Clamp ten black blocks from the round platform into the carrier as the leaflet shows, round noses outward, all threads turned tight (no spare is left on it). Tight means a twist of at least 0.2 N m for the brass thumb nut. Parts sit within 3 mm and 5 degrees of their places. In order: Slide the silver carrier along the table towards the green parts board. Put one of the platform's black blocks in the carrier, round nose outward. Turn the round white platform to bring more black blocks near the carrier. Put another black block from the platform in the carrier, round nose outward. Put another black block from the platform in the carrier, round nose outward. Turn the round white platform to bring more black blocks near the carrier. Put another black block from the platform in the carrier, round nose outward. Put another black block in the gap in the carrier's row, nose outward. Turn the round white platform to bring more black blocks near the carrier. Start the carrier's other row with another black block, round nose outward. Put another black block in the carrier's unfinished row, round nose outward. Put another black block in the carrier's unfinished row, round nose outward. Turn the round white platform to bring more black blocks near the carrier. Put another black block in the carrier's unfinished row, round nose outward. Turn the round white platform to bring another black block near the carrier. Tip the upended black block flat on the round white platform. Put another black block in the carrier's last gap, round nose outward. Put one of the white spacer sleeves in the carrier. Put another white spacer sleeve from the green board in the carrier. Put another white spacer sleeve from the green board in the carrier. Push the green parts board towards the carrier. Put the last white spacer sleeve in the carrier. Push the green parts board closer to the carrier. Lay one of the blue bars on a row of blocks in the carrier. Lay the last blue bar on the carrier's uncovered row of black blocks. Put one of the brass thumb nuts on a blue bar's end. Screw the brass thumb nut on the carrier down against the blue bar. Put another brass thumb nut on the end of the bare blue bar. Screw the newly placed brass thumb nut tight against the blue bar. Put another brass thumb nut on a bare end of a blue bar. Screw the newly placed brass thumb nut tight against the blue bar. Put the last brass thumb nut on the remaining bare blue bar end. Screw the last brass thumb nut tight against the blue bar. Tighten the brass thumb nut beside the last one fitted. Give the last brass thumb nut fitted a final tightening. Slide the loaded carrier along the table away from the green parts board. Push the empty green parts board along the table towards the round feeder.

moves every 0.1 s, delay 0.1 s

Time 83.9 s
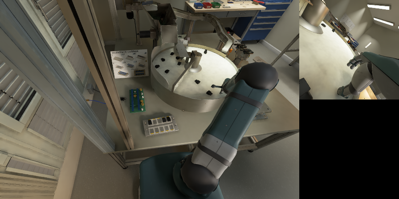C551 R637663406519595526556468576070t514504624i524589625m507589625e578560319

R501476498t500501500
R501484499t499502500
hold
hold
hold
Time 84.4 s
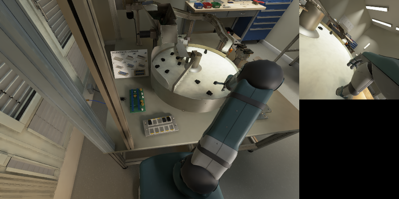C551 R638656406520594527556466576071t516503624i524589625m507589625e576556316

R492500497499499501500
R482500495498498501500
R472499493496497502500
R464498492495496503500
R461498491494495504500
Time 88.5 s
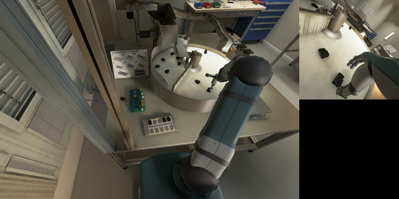C551 R615659408496600499553503585070t516504624i524589625m507589625e569555318

R500500500
R500500500500500500500
Rt499507500i500495500m500495500
R500503500501502501500
R500507500502504502500t500507500i500495500m500495500
R500511499502504502500t500506500i500495500m500495500
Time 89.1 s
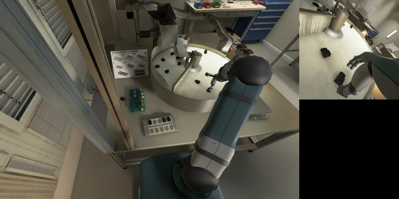C551 R614659407494600498554505584062t515508624i524585625m507586625e569555319

R499513499501503502500i500495500m500495500
R499513500i500498500m500498500
R500512501500501501500i500498500m500498500
R500507500t500503500i500498500m500498500
Rt500500501i500499500m500499500
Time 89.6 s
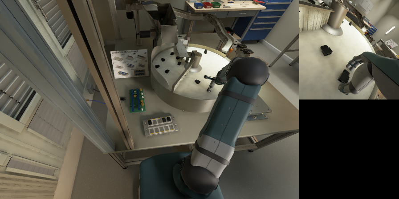C551 R614665407491600500558505581052t515514624i524580625m507581625e570558321

hold
R500500500t500499500
Rt500506500i500494500m500494500
Rt500512500i500488500m500488500
Rt500512500i500488500m500488500
Rt500503500i500499500m500499500
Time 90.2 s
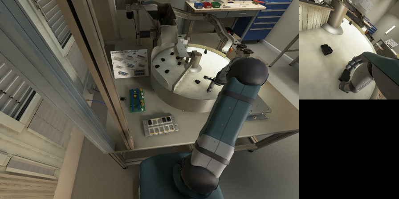C551 R614666407491600500558505581040t515519625i524574625m507574626e570558321

Rt501506498i499499499m500499498
Rt501510497i499498499m499497498
R500499500i499496499
R500492500t500509498i500494499m500494499
R500485500
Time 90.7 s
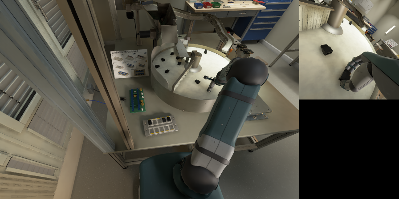C551 R614666407491600500558505581034t515523624i524572625m506572625e570558321

R500482500
R500483500
R500490500
hold
hold
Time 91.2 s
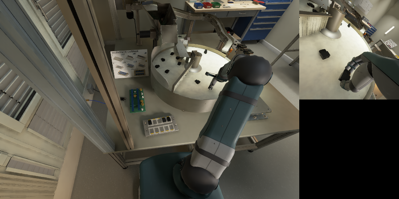C551 R614658407491600500558505581034t515522624i524571625m507571625e569555318

R492498493500499500500
R482497484501498499500
R471495475501497499500
R464494470500496499500
R461493467500496500500
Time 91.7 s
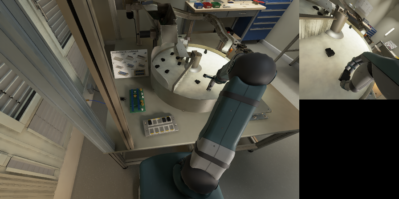C551 R607657401492600501556504583034t515522624i524571625m507571625e565549314

R460493466500495500500
R458495466500495500500
R457497468500494500500
R456501470500493500500
R455505472500492500500
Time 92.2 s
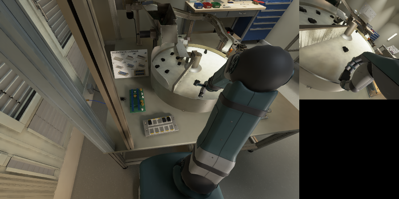C551 R586654384493600501548502588034t515522624i524571625m507571625e554538300

R454511475500491500500
R453517479500490500500
R453522484500489500500
R454527488500489500500
R456531492500489500500
